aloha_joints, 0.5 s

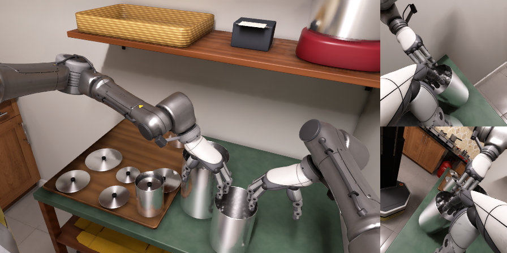R joints 61 41 -53 83 103 -82 -69, 651 -142 193, 2 -5 -100, -43 90 -5, 93, tips 10 -4 134, 25 105 135, 6 105 135, -11 106 131. L joints 62 48 -74 119 58 -53 23, 566 36 194, -2 5 -100, -44 90 6, 93, tips 10 4 134, 25 -105 135, 6 -106 135, -11 -106 132. Torso joints 890. Base. Camera 153 -344 733, 58 62 -52, 75 -66 5
[1.077, 0.836, -1.287, 2.074, 1.016, -0.932, 0.408, 0.90, 0.010, 0.004, 0.134, 0.025, -0.105, 0.135, 0.006, -0.106, 0.135, -0.011, -0.106, 0.132, 1.067, 0.721, -0.928, 1.441, 1.799, -1.440, -1.204, 0.89, 0.010, -0.004, 0.134, 0.025, 0.105, 0.135, 0.006, 0.105, 0.135, -0.011, 0.106, 0.131, 0.890, 0.000, 0.000, 0.000]

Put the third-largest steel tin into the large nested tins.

[1.076, 0.836, -1.287, 2.072, 1.016, -0.931, 0.405, 0.89, 0.010, 0.004, 0.134, 0.024, -0.105, 0.135, 0.006, -0.106, 0.135, -0.011, -0.106, 0.131, 1.068, 0.717, -0.929, 1.439, 1.798, -1.439, -1.202, 0.90, 0.009, -0.004, 0.134, 0.024, 0.105, 0.135, 0.006, 0.105, 0.135, -0.011, 0.107, 0.131, 0.890, 0.000, 0.000, 0.000]
